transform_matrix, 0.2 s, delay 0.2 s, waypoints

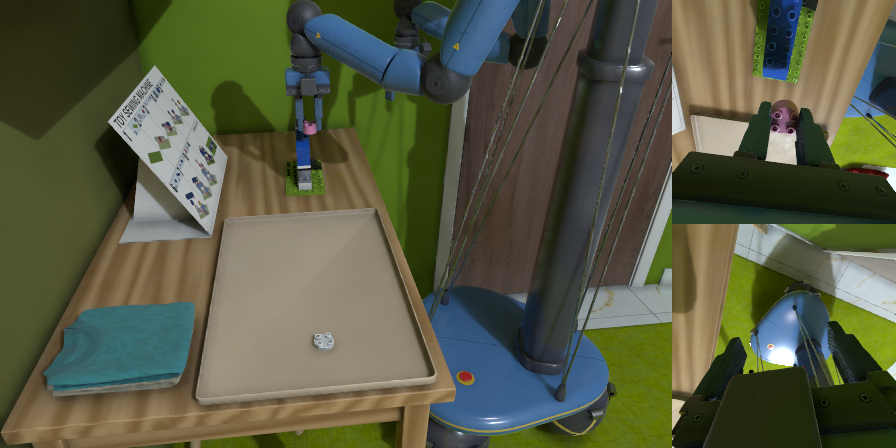R 326 -266 158, 0 0 -100, -63 -78 0, 94. L 503 84 177, 0 1 -100, -95 -31 0, 30. Base. Camera 194 1153 574, 20 -84 -51, -98 -22 -2
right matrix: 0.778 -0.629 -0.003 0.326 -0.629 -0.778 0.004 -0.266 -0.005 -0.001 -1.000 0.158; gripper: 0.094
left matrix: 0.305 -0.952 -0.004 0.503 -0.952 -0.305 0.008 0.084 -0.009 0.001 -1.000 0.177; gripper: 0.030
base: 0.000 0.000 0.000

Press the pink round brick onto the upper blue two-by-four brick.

right matrix: 0.781 -0.625 -0.005 0.326 -0.625 -0.781 0.003 -0.266 -0.006 0.001 -1.000 0.158
left matrix: 0.297 -0.955 0.000 0.541 -0.955 -0.297 0.004 0.016 -0.004 -0.001 -1.000 0.175; gripper: 0.001
